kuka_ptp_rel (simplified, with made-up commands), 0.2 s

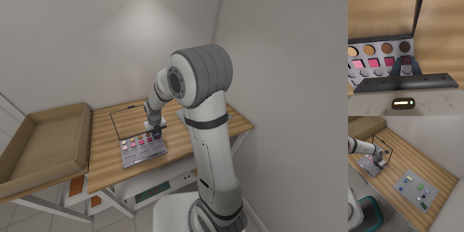R joints -26 21 119 0 40 8, 462 200 823, 1 1 -100, 31 -95 -1, 26. Torso joints 372. Base. Camera 6 142 1408, 72 -7 -69, -9 -100 0

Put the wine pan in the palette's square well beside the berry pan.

PTP_REL {A1 0.00, A2 0.06, A3 -0.02, A4 -0.01, A5 -0.02, A6 0.00}
GRIP(41.1)
